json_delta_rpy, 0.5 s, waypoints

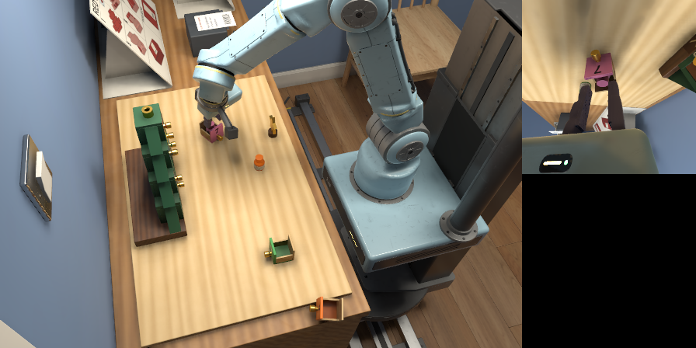R 474 -161 878, 12 -22 -97, 87 49 0, 26. Camera 552 618 1678, -16 -59 -79, -97 25 0

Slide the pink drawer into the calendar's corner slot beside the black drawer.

{"arm": {"position": {"x": -14.3, "y": 24.4, "z": -12.0}, "rotation": {"roll": -11.3, "pitch": -6.7, "yaw": -1.6}}}
